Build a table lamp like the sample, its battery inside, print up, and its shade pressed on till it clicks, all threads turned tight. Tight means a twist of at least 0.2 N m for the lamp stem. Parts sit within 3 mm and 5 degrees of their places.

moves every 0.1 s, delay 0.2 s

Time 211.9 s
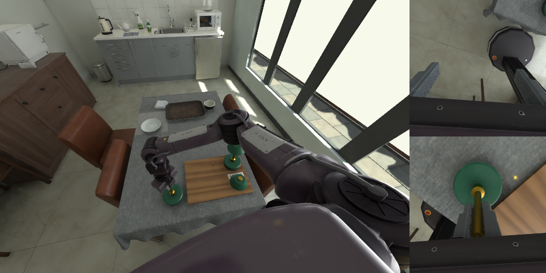C549 R453670315500600500567500574013e522576325 L378560238500600500590500544110e415494172 E474549

R502499499500539500500
R502499499500519500500
hold
hold
R501499499500500500511
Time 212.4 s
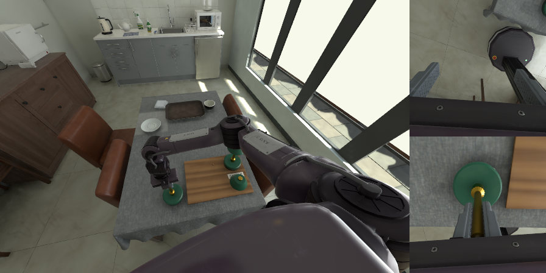C549 R453669315500600500596500527013e523579324 L378560238500600500590500544110e415494172 E474549

hold
hold
hold
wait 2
R502500500500496500500
R502500500500477500500
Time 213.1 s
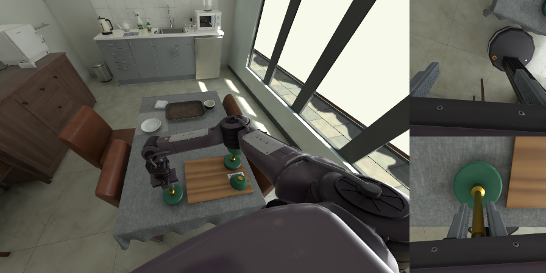C549 R453669315500600500596500527024e523579324 L378560238500600500590500544110e415494172 E474549

R501499499500456500500
R500498499500447500500
R501499499500445500500e493483503
R501499499500445500500
R501499500500445500500
